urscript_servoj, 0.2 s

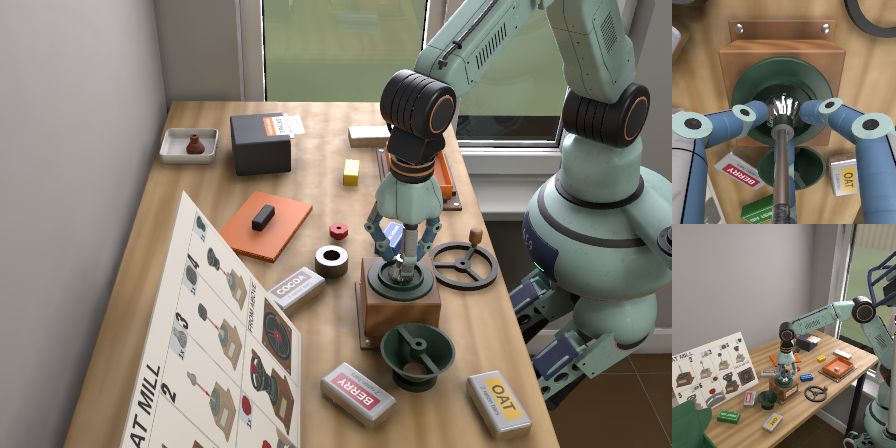R joints -32 20 89 -6 63 -105, 427 269 115, 0 0 -100, -76 65 0, 30, tips 0 -23 146, 20 12 146, -20 12 147. Torso joints 216. Base. Camera 725 1061 792, -19 -78 -59, -98 22 3
servoj([-0.5636, 0.3468, 1.5476, -0.1023, 1.1044, -1.8290])
rq_move(200)
set_thumb([0.000, -0.023, 0.146])
set_index([0.020, 0.012, 0.146])
set_middle([-0.020, 0.012, 0.147])
set_torso([0.216])
set_base([0.000, 0.000, 0.0000])

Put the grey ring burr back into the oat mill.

servoj([-0.5689, 0.3220, 1.5031, -0.0999, 1.1723, -1.8313])
set_index([0.021, 0.012, 0.146])
set_base([0.000, 0.000, 0.0001])
